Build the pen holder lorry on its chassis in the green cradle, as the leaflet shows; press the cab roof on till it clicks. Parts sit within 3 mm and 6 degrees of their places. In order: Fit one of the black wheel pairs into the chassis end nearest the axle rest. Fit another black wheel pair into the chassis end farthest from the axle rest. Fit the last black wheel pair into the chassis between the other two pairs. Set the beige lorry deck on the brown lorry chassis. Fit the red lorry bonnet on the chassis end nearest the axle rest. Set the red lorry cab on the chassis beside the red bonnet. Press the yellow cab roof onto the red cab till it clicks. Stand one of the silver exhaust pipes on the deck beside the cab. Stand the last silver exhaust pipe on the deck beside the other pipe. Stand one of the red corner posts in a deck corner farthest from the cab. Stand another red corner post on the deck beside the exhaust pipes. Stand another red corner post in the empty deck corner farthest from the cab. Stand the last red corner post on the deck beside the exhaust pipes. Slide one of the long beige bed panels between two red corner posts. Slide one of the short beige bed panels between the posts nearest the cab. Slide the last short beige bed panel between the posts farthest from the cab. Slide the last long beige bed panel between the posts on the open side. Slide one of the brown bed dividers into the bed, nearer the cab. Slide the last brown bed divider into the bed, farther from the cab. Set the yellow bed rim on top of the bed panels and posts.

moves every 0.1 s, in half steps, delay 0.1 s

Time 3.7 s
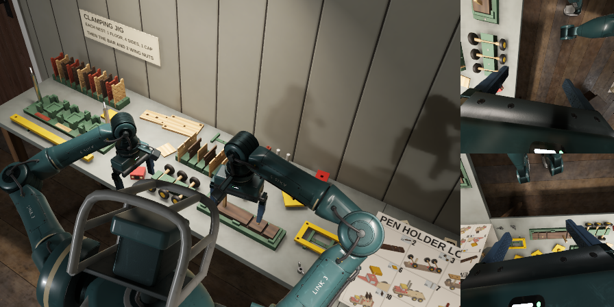C543 R511714425500600499407500538110e569672380 L439742472505600497444500417110e370710446

L506492504505494509500e513482506
L504494505e510482503
L503498503501498504500
hold
L500500500
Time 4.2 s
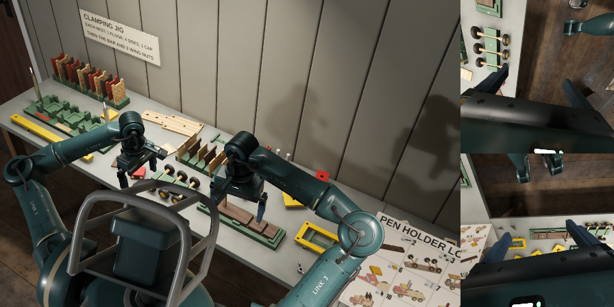C543 R511714425500600499407500538110e569672380 L440740473500600500447500415110e373707447

hold
hold
R521492493500502500500 L497512522502500499460
R543486485500504500500 L498526547502500499460
R570488475500506500500 L498540571500500500460
R589492470500508500500 L497550588500500500460
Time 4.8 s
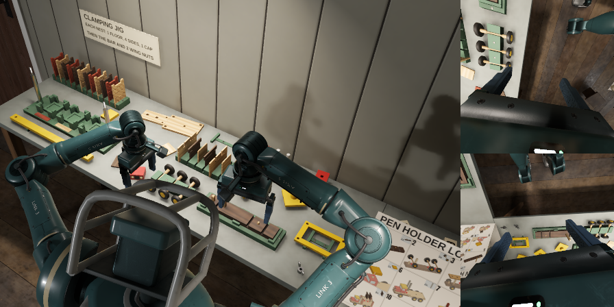C543 R520712422500600500408500540110e575674374 L439745482500600500447500415088e375709448

R599494467500510500500 L496556597500500500460
R598496465500510500500e551530433 L494558598500500500460
R598498465499508498500e544528431 L495562593502500499460
R600498465499508498500e538532433 L495568587502500499462
R600500465499508498500e530526430 L497580569
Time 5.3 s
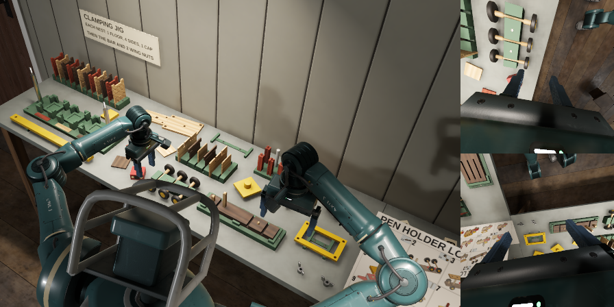C543 R546711413500600500412500548110e588682356 L438762507500600499447500415043e385714454

R599500467500510500500e524524430 L498588547
R598498465500510500500e518520432 L499578526
R598500465499508498500e515526442 L499558509
R600500465499508498500e513526447 L502532499
R599502467499510498500e506516445 L500510500502500499500
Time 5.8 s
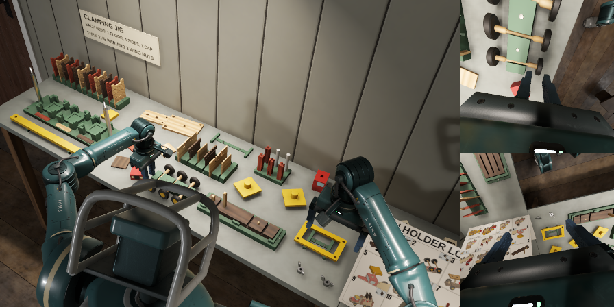C543 R573711403500600500416500555110e593689339 L438779514500600500447500415023e389721456

R599502467502510499500e498504446 L500500500
R598504465502508499500e495504451
R596512466499508498500e499510460
R587520471499508498500e502518470
R553532483499506498500e507526483
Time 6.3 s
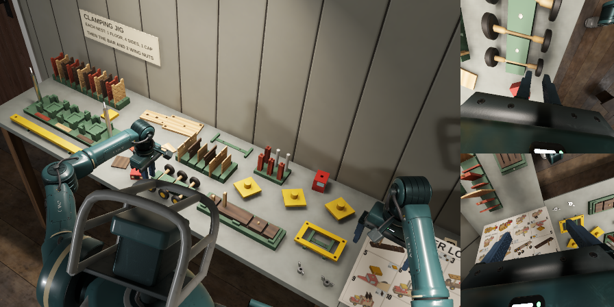C543 R599714394499600500421499561110e593692327 L438779514501600500447501415023e389721456

R520538495499504498500e509530495
R503526501
hold
hold
hold
R500500500 L501516496
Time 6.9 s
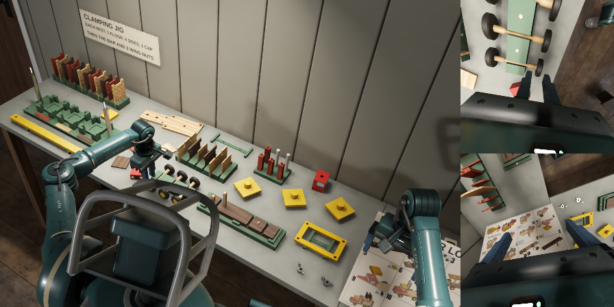C543 R602719393500600500422500563110e595697326 L438779514501600500447501415023e389721456

L504530492499500503500
L502538493
L501534497
L500522500
hold
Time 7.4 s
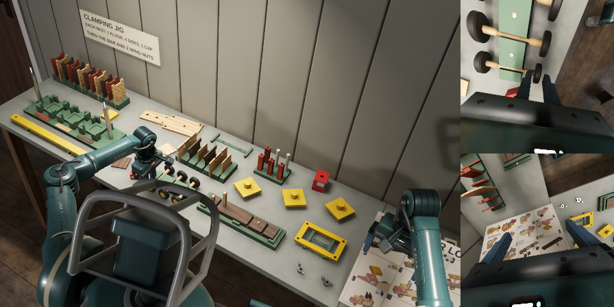C543 R602719393500600500422500563110e595697326 L438787513499600500447500415023e390724456

hold
L500500500500500500483
hold
hold
hold
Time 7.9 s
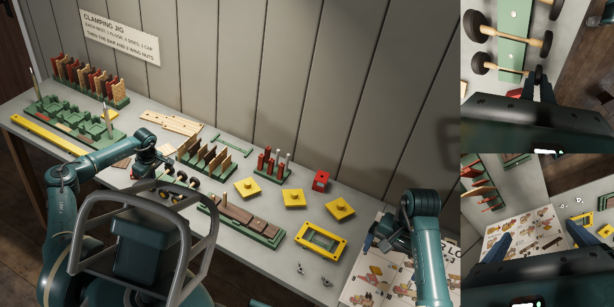C543 R602719393500600500422500563110e595697326 L438787513499600500447500415011e390724456

L499496498
L499478498
L502454499
L513432493
L526426484
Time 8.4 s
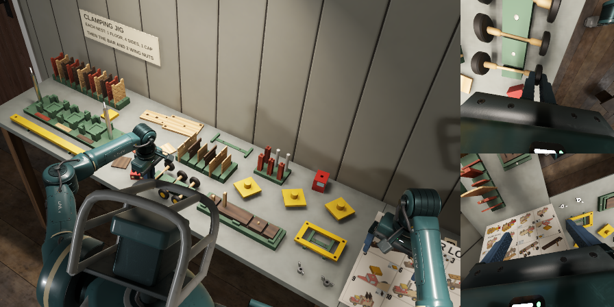C543 R602719393500600500422500563110e595697326 L439779512500600500447500415011e389721456

L554450468
L583482452
L595500445e538492510
L595502445
L595500445499500498500
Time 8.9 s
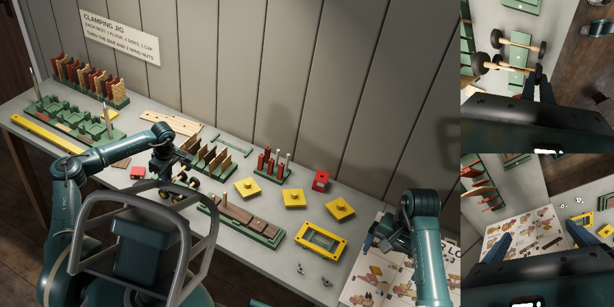C543 R602719393500600500422500563110e595697326 L460772500499600500447500415011e397717458

L595500445
L595500445
L595502445
L591508446
L581516452
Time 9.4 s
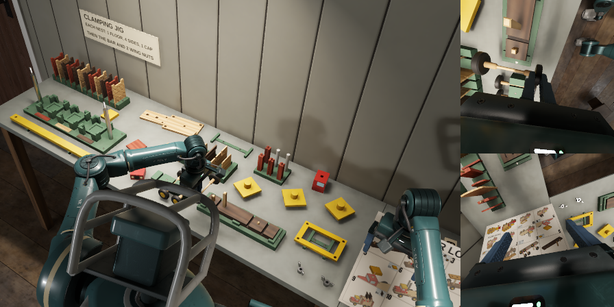C543 R602719393500600500422500563110e595697326 L488773484500600500447500416011e414718460

L549532472
L518542490
L500530500
L498508501499502498500
L500500500
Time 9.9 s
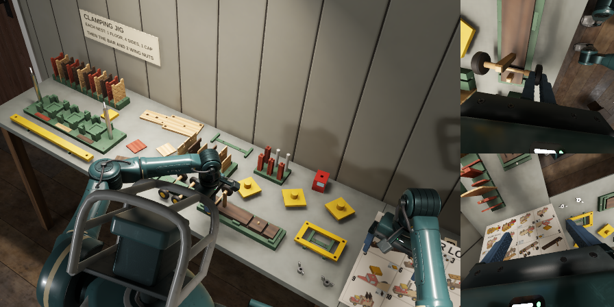C543 R602719393500600500422500563110e595697326 L492780481500600500446500416011e419721460

hold
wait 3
L501506502
L501512502501500502500
L501514502
L501512502501498502500
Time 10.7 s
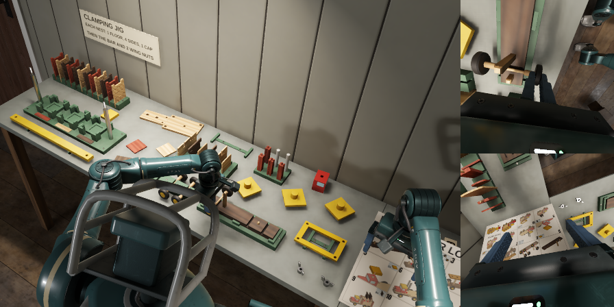C543 R602719393500600500422500563110e595697326 L492782481500600500446499416011e420722460

L501512502
L500512500
L500512500
L500512500
L500512500
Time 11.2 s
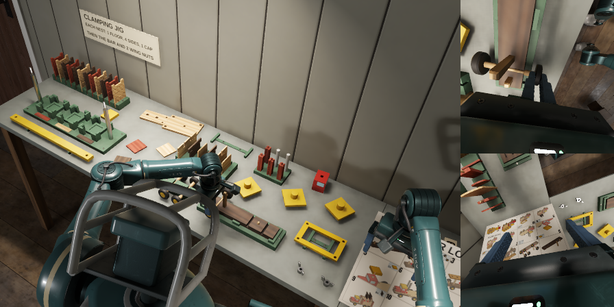C543 R602719393500600500422500563110e595697326 L492785482499600500447499415011e421724460

L500512500
L500508500
hold
hold
L497504499500500500511
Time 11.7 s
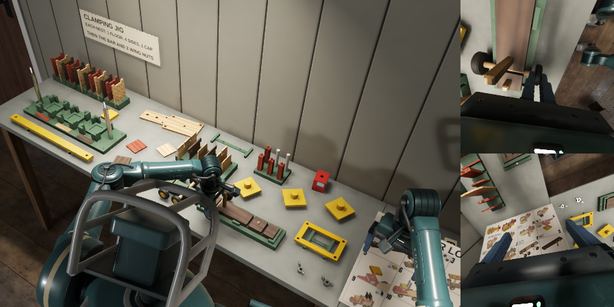C543 R602719393500600500422500563110e595697326 L492786482499600500447500415011e421724460

hold
hold
L500502500
hold
hold
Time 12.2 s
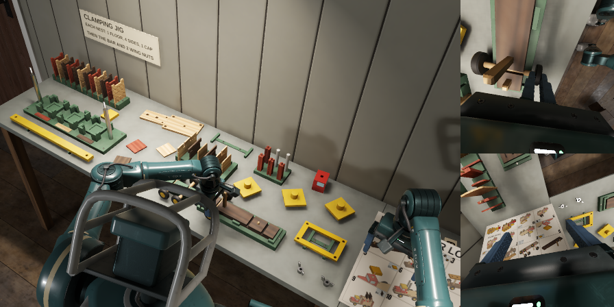C543 R602719393500600500422500563110e595697326 L492787482499600500447500415019e420725460

hold
hold
L500490500
L500470500
L482460510
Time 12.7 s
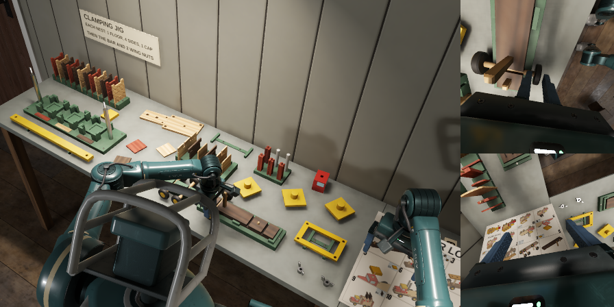C543 R602719393500600500422500563110e595697326 L492784482499600500447500415022e420723460

L450468526
L424480542
L412488550
L406494552
L406498552
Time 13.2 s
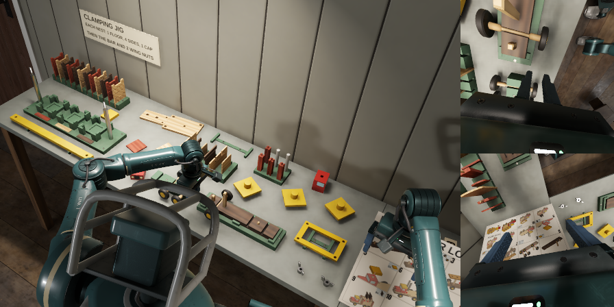C543 R602719393500600500422500563110e595697326 L473778492499600500447500415022e405721460

L406502552
L408504552500500500500
L424510542
L451518528
L476518515
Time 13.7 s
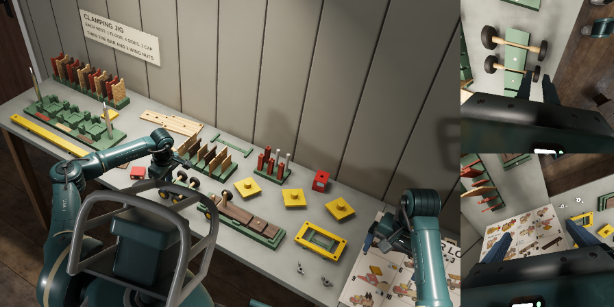C543 R602719393500600500422500563110e595697326 L451781504500600500447500415022e393722457

L491510505
hold
hold
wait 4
L502510499
L500522500
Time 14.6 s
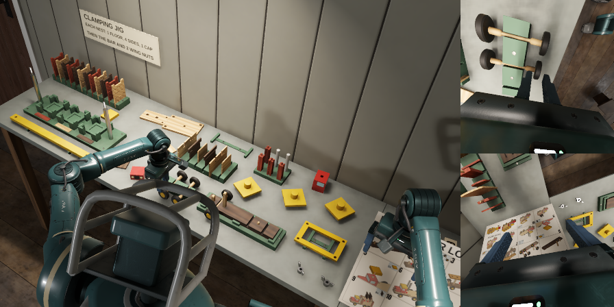C543 R602719393500600500422500563110e595697326 L450782505499600500447500415022e393723457

L500528500
L500524500
L500514500
hold
hold
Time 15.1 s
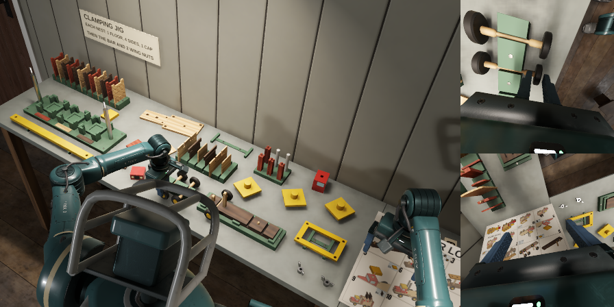C543 R602719393500600500422500563110e595697326 L450787505499600500447500415022e393725457

L500500500500500500484
hold
hold
hold
L500496500
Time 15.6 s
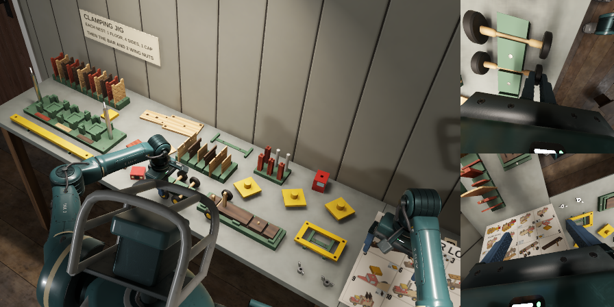C543 R602719393500600500422500563110e595697326 L450787505499600500447500415011e393725457

L500480500e501484502
L504458499
L512434492
L524418485
L546422473
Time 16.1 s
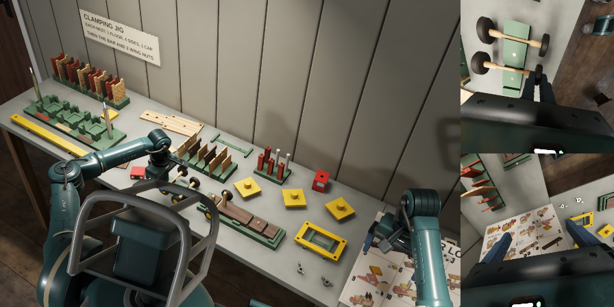C543 R602719393500600500422500563110e595697326 L452777504500600500447500415011e393718457

L567436461
L579454453
L584468449499500498500
L588482448
L589492447
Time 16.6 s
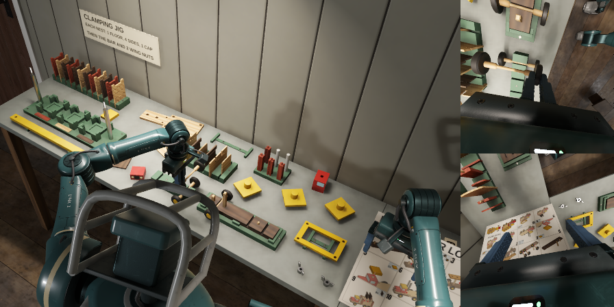C543 R602719393500600500422500563110e595697326 L471763492500600500447500415011e406714460

L589498447
L589500447
L589500447
L589500447
L589500447
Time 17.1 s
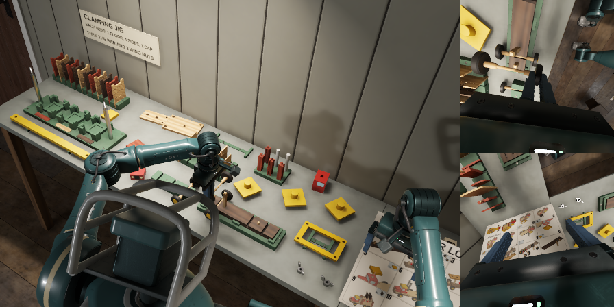C543 R602719393500600500422500563110e595697326 L496762478500600500447500415011e425713460

L589502447
L589506447
L589512447
L588520450
L581532452499500498500
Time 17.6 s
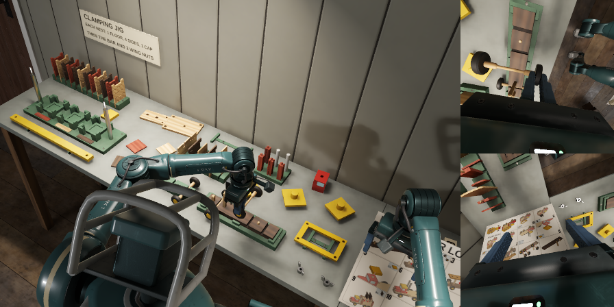C543 R602719393500600500422500563110e595697326 L520764463500600500447500415011e448714453

L556558467
L532578482
L513572493
L504552499
L500526500
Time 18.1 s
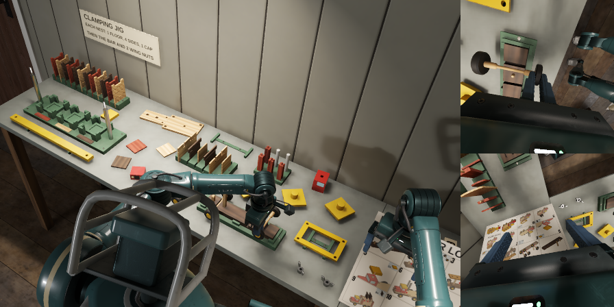C543 R602719393500600500422500563110e595697326 L531781457501600499447500415011e456722449

hold
L498500501
hold
hold
hold
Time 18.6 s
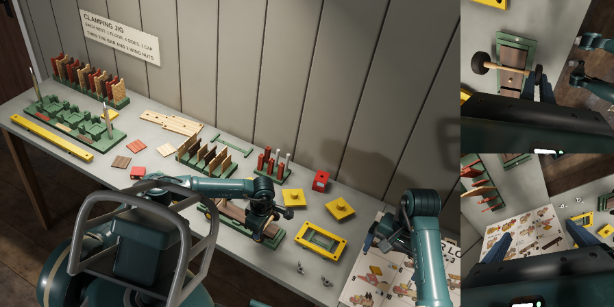C543 R602719393500600500422500563110e595697326 L531782457501600500447500415011e456723449

hold
L498502501501500502500
L498504501501500504500
L500506500
L500510500
L500512500
L500512500
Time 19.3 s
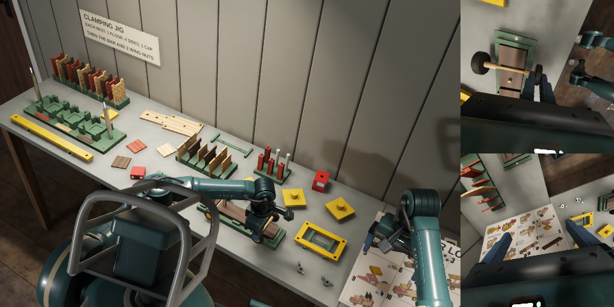C543 R602719393500600500422500563110e595697326 L531784457499600500447500415011e456724449

L500512500
L500512500
hold
hold
L500502500500500500511
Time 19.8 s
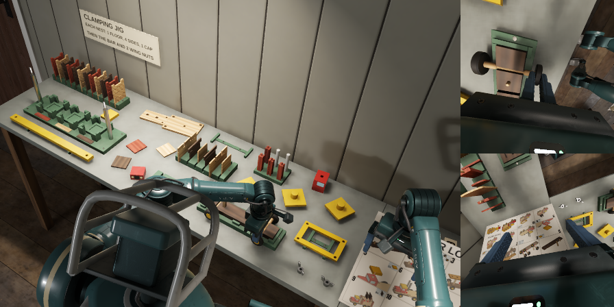C543 R602719393500600500422500563110e595697326 L531786457499600500447500415011e457725448

hold
hold
hold
L500498500
L500482500
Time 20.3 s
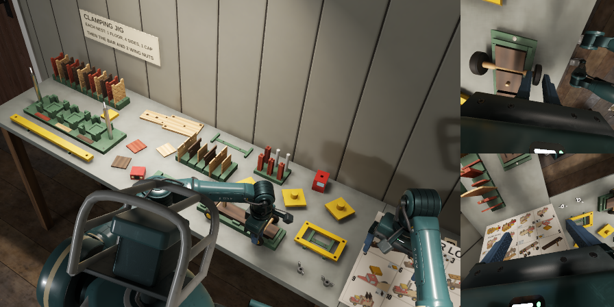C543 R602719393500600500422500563110e595697326 L531787457499600500447500415022e456725448

L495464504
L470462517
L442472533
L423484546
L414494552
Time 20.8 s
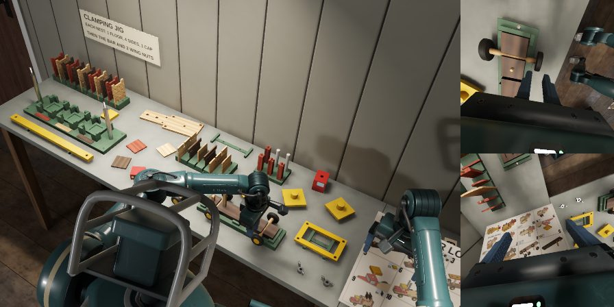C543 R602719393500600500422500563110e595697326 L522779462500600500447500415022e445721454

L411498553
L411500553e417492523
L411500553
L411500553
L411500553
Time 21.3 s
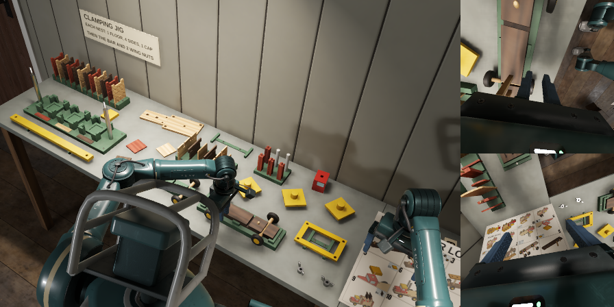C543 R602719393500600500422500563110e595697326 L498779476500600500447500415022e423719460

L411500553
L411500553
L411502553
L412502550
L417504548500500500500
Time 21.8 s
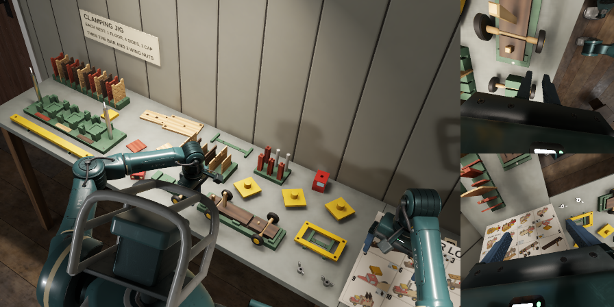C543 R602719393500600500422500563110e595697326 L471779492499600500447500415022e404720460

L441512536
L467520520
L487516507
L496506501500500500500
hold
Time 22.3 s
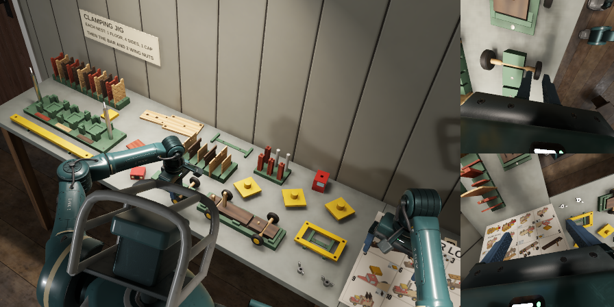C543 R602719393500600500422500563110e595697326 L463782497500600500446500416022e398721459

hold
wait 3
L502510499
L502522499
L500526500
L500522500
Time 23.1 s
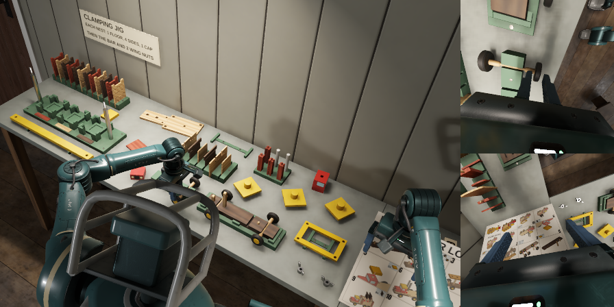C543 R602719393500600500422500563110e595697326 L463785497500600500447500416022e398723459

L500514500
hold
hold
L500500500500500500484
hold
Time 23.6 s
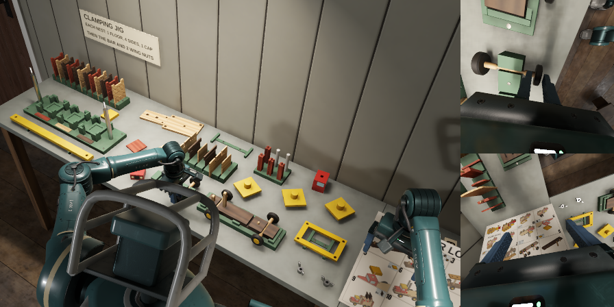C543 R602719393500600500422500563110e595697326 L463787497500600500446500416021e399724459

hold
hold
L500496500
L500480500
L502458499
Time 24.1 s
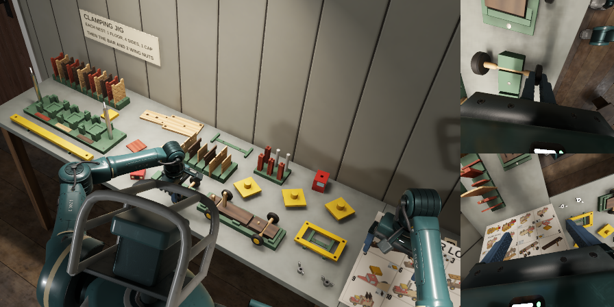C543 R602719393500600500422500563110e595697326 L463786497500600500446500416011e399723459

L509434495
L519418489
L538416476e525456504
L556426467
L570444458
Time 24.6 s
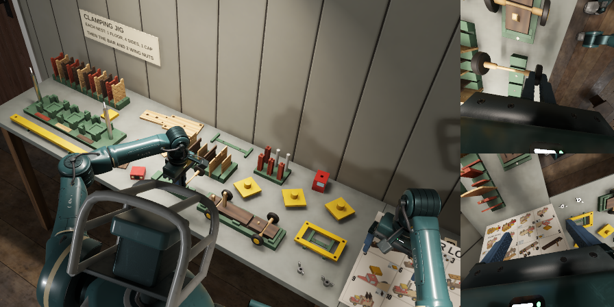C543 R602719393500600500422500563110e595697326 L471766493500600500447500415011e403713459

L579460453
L584476451
L588488450499500498500
L590498449
L588502450
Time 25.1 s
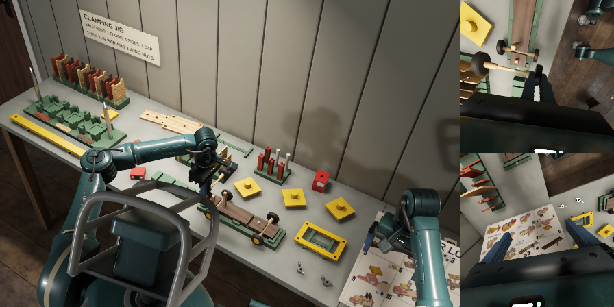C543 R602719393500600500422500563110e595697326 L493760479500600500447500415011e421710460

L588508448
L588514450
L585528453
L574542457
L549566472
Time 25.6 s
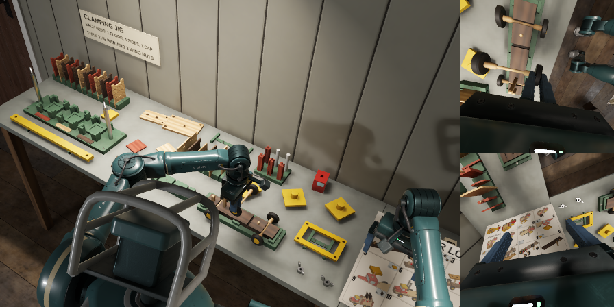C543 R602719393500600500422500563110e595697326 L518768465500600500446500416011e442713456

L523582488
L508574497
L502552499
L500526500
hold
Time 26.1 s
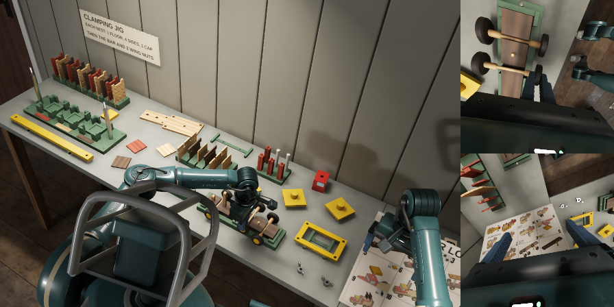C543 R602719393500600500422500563110e595697326 L519782464500600500446500416011e445721455

hold
hold
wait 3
L500502500501500502500
L502506499
L502510499501500502500
